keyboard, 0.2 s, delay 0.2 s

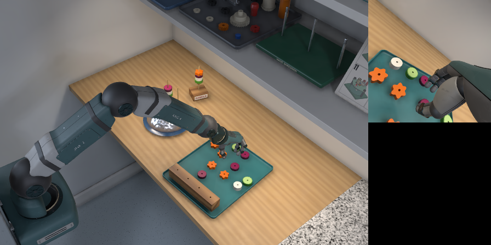R 165 1255 1126, 1 100 1, 90 -2 44, 37, tips 15 21 125, 22 73 125, 4 73 125. Camera 1316, 0 70 72, 100 1 0

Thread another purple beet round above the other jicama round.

> d1 f2 s2
